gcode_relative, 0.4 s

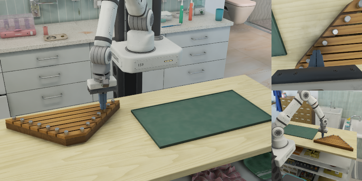R 457 -325 71, 0 0 -100, -1 -100 0, 0. Base. Camera 1626 -635 746, -83 32 -45, 36 93 1

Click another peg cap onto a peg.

G91 G1 X19.4 Y-19.7 Z5.5 A0.0 B0.0 C0.0 S5.0
